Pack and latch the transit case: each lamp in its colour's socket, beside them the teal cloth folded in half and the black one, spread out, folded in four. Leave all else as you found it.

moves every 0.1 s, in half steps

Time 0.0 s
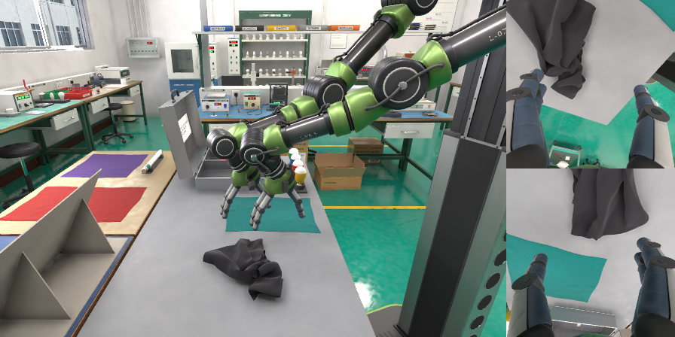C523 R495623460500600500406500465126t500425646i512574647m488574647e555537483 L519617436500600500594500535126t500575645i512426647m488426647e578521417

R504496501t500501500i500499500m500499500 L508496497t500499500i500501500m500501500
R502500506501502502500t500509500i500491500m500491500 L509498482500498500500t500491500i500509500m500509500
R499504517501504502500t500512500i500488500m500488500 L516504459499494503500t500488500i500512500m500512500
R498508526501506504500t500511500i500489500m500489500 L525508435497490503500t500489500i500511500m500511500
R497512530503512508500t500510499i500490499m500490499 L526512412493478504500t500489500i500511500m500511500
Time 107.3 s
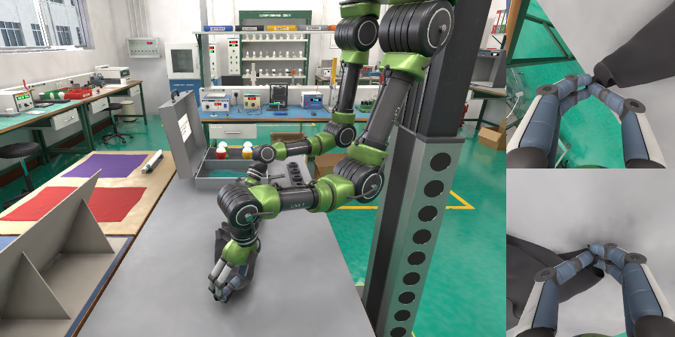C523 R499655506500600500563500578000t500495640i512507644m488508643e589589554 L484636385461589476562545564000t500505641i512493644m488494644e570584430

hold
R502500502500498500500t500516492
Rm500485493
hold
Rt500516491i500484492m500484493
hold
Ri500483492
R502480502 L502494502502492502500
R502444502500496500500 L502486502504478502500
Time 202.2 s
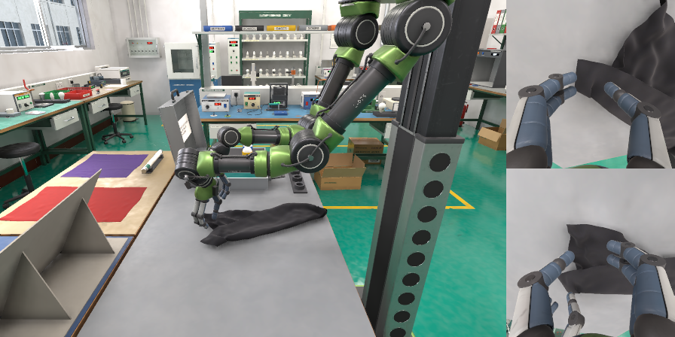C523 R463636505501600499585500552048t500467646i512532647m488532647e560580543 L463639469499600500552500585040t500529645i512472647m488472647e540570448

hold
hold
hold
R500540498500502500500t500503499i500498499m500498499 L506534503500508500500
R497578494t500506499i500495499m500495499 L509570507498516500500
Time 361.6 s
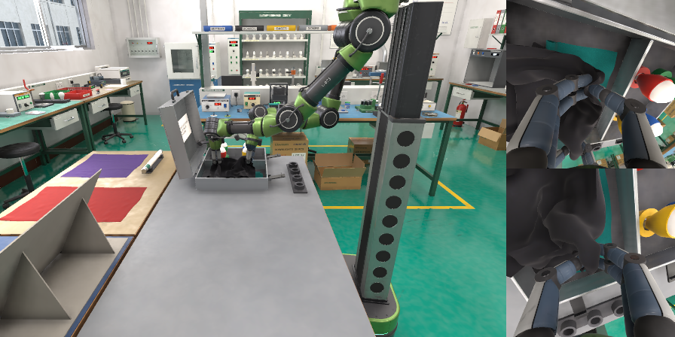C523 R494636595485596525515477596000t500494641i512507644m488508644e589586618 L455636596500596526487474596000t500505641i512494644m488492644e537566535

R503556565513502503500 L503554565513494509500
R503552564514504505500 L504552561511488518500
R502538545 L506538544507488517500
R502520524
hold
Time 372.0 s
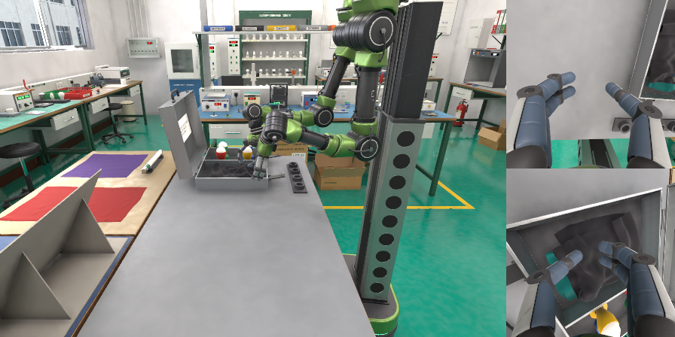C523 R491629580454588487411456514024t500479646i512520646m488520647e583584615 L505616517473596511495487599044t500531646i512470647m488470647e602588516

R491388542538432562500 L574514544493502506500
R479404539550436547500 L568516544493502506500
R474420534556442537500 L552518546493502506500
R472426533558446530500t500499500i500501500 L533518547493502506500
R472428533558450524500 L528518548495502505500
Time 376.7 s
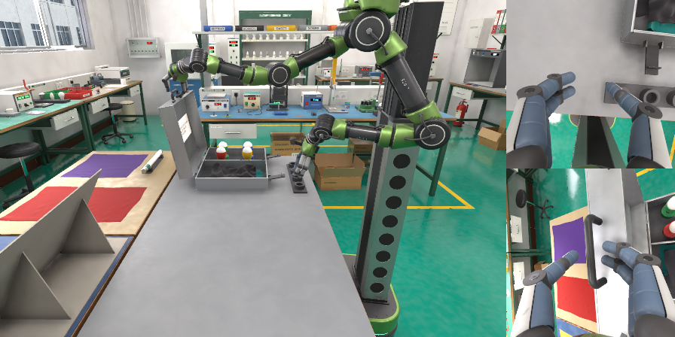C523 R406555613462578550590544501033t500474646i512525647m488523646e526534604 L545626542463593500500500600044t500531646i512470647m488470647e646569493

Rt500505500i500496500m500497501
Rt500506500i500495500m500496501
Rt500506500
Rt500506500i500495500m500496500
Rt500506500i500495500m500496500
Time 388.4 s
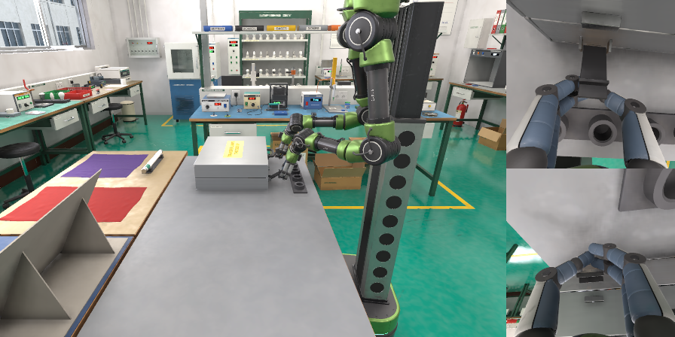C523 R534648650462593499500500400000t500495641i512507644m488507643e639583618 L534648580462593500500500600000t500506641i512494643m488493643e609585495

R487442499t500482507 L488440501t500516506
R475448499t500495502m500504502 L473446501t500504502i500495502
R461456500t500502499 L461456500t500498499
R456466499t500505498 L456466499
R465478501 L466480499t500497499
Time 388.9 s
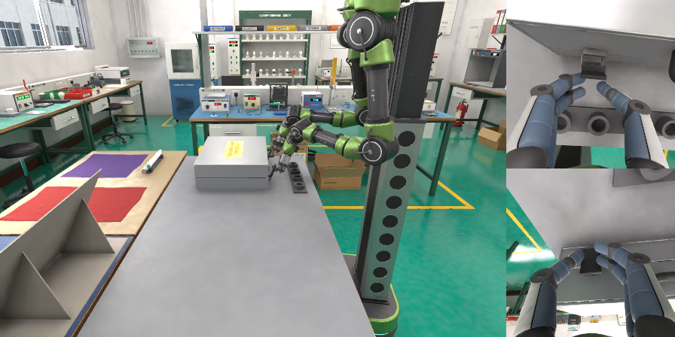C523 R529638650462593500500500400015t500482646i512514646m488516647e635585619 L529638580463593500500500600015t500517646i512484647m488486646e608586498

R481488499
Rm500499499 Li500501500
hold
L502498499
hold
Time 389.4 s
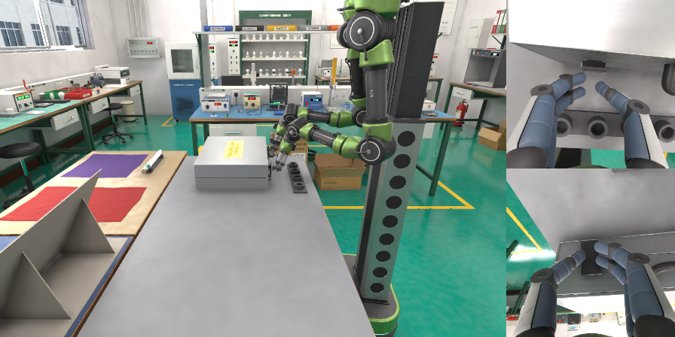C523 R526636649462593500500500400013t500484645i512514646m488514647e633585620 L526636579463593500500500600013t500516646i512485647m488486646e607586500

hold
hold
hold
L502498501
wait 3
R535480499i500501500 L535482499t500501500
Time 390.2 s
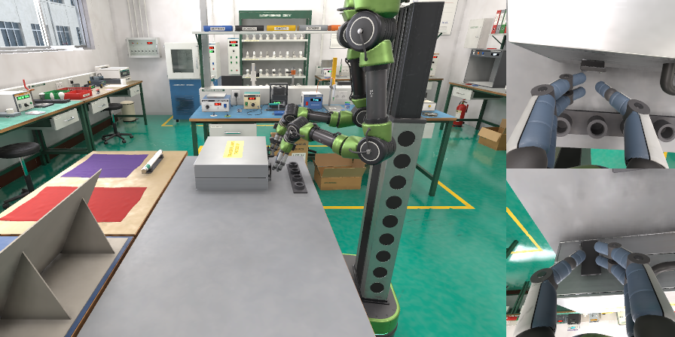C523 R526636649462593500500500400013t500484645i512514646m488514646e633585620 L527636580463593500500500600013t500516646i512485647m488486646e607586500

R568458500t500498500i500503500m500503500 L568458500t500503500i500498500m500497501
R593422500 L593422500
R601392499t500496500i500504500m500504500 L599390500t500503500i500497499m500496500
R597370499t500496500i500504500m500504500 L597370499t500504500i500496500m500496500
R589370499 L591370498t500503500i500497500
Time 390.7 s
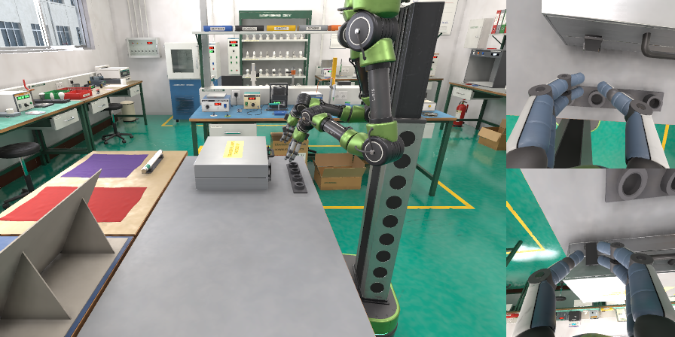C523 R542621650462593500500500400021t500480645i512518646m488518646e647580616 L542621580462593500500500600020t500519646i512482647m488482647e609584490

R562404500 L564404499i500498500
R535446501
R513480501 L512480499
hold
hold
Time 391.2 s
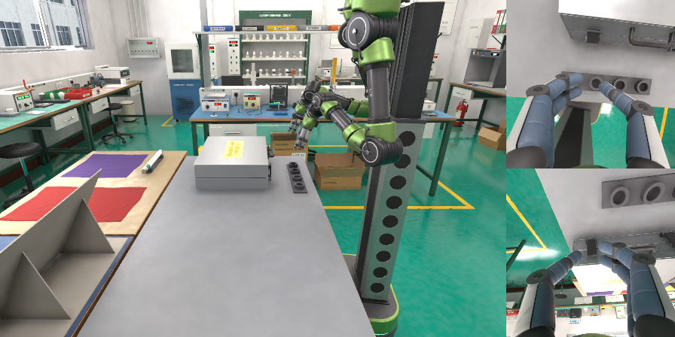C523 R550609650462593500500500400024t500479646i512520646m488520647e653577613 L550609580462593500500500600024t500521646i512480647m488480647e606584488

hold
hold
hold
hold
hold
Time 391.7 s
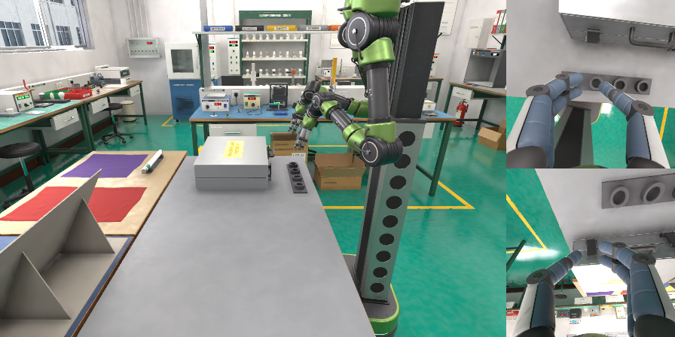C523 R550609650462593500500500400024t500479646i512520646m488520647e653577613 L550609580462593500500500600024t500521646i512480647m488480647e606584488

hold
hold
hold
hold
hold
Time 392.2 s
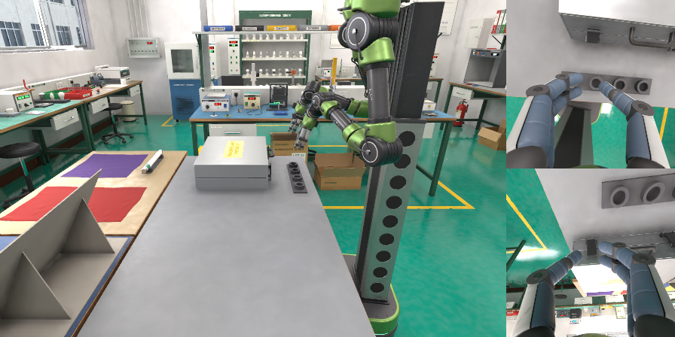C523 R550609650462593500500500400024t500479646i512520646m488520647e653577613 L550609580462593500500500600024t500521646i512480647m488480647e606584488

done
